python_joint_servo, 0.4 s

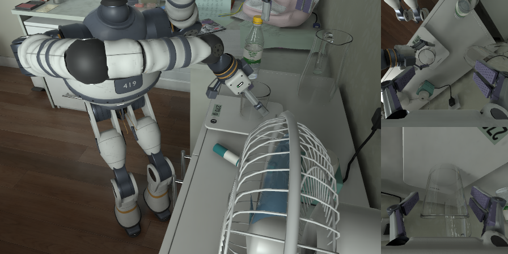R joints 131 -10 82 85 -88 -43 26, 367 271 871, 16 62 -77, -97 26 0, 108. L joints 170 -23 -77 85 39 -104 -63, 336 352 1087, 0 0 -100, 0 100 0, 120. Torso joints 373. Camera 848 -236 1348, -65 39 -65, 52 86 0
right.servo_j([2.286, -0.183, 1.431, 1.479, -1.528, -0.757, 0.449])
right.gripper.move(0.108)
left.servo_j([2.963, -0.398, -1.342, 1.490, 0.684, -1.824, -1.102])
left.gripper.move(0.120)
torso.move(0.373)

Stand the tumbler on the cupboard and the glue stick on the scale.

right.servo_j([2.288, -0.183, 1.433, 1.479, -1.525, -0.758, 0.447])
right.gripper.move(0.070)
